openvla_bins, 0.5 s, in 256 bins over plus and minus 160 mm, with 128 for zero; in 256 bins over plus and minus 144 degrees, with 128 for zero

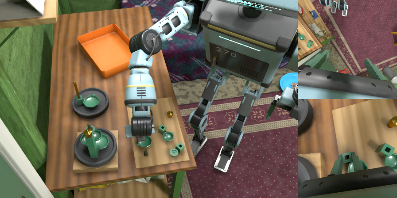R -46 142 1234, -9 21 97, 98 -14 12, 27. L 437 76 915, 0 63 77, 85 40 -33, 110. Base. Camera 1880, 0 -63 -77

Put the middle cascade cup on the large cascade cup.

127 114 111 128 128 128 3 128 128 128 128 128 128 255 128 128 128
